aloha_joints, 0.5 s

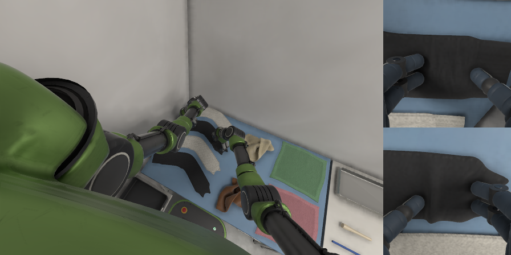R joints -30 25 47 34 -43 124, 548 95 818, 0 0 -100, -40 -91 0, 53, tips 0 -35 146, 12 35 147, -12 35 146. L joints 5 30 38 -38 -83 -64, 579 332 818, 0 0 -100, -36 93 0, 52, tips 0 35 146, 12 -34 147, -12 -34 147. Torso joints 767. Base. Head 29 60. Camera 90 32 1757, 44 24 -86, 48 -88 0
[0.086, 0.529, 0.659, -0.672, -1.445, -1.116, 0.41, 0.000, 0.035, 0.146, 0.012, -0.034, 0.147, -0.012, -0.034, 0.147, -0.521, 0.433, 0.818, 0.591, -0.745, 2.168, 0.42, 0.000, -0.035, 0.146, 0.012, 0.035, 0.147, -0.012, 0.035, 0.146, 0.767, 0.000, 0.000, 0.000, 0.501, 1.043]

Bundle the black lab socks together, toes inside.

[0.071, 0.541, 0.629, -0.668, -1.442, -1.096, 0.29, 0.000, 0.027, 0.146, 0.012, -0.025, 0.146, -0.012, -0.025, 0.147, -0.530, 0.458, 0.767, 0.605, -0.720, 2.156, 0.29, 0.000, -0.026, 0.146, 0.012, 0.026, 0.147, -0.012, 0.026, 0.146, 0.767, 0.000, 0.000, 0.000, 0.501, 1.043]
